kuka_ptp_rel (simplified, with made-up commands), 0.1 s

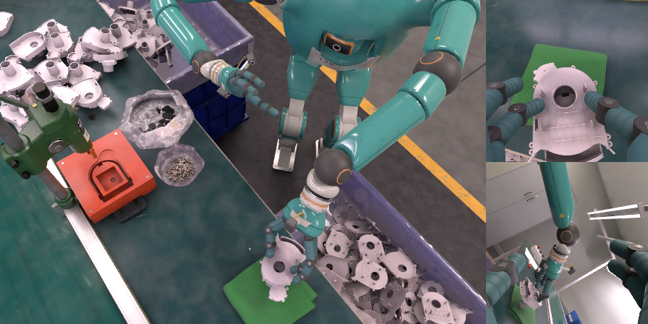R joints 1 75 14 137 -131 -21 -139, 439 -207 210, 62 73 30, 8 -44 90, 88, tips 0 -53 146, 12 52 147, -12 52 147. L joints 136 17 -112 41 -76 38 -68, 771 -126 100, 62 -30 -72, -55 -82 -14, 52, tips 0 27 145, 12 -52 147, -12 -31 146. Torso joints 316. Camera 1014 -186 958, -48 -6 -88, -14 99 2

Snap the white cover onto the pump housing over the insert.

R: PTP_REL {A1 -0.12, A2 -0.05, A3 0.12, A4 0.10, A5 -0.01, A6 0.03, A7 -0.03}
R: GRIP(88.6)
L: PTP_REL {A1 0.58, A2 0.36, A3 0.15, A4 0.49, A5 0.06, A6 0.38, A7 0.10}
L: GRIP(49.4)
